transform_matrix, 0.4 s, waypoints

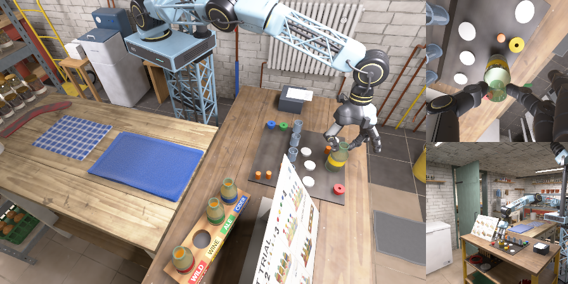R 75 971 133, 12 10 -99, -69 72 -1, 27, tips 0 -26 175, 30 96 176, 0 24 177, -30 100 175. Base. Camera 742 1009 776, -47 -48 -74, -65 76 -8
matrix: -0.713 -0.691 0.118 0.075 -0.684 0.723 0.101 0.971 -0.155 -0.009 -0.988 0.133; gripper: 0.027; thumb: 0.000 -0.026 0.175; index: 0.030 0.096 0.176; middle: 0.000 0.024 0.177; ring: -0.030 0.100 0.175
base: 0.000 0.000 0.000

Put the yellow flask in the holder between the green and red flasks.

matrix: -0.713 -0.691 0.119 0.077 -0.684 0.723 0.099 0.970 -0.154 -0.011 -0.988 0.141; gripper: 0.012; thumb: 0.000 -0.009 0.169; middle: 0.000 -0.002 0.166; ring: -0.030 0.099 0.175
base: 0.000 0.000 0.001
